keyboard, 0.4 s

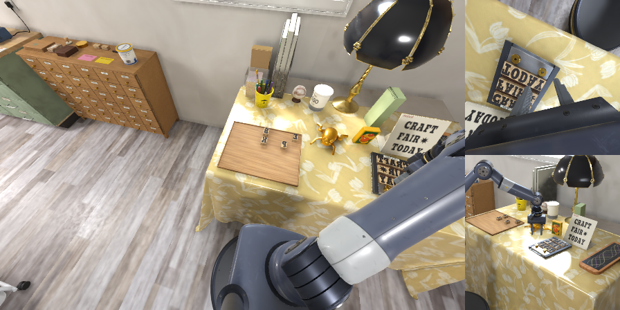R 672 626 311, 1 100 1, -92 1 -38, 46. Base. Camera 751, 0 83 56, 100 0 0

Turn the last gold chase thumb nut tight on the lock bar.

> a13 r50 w49 q32 z58
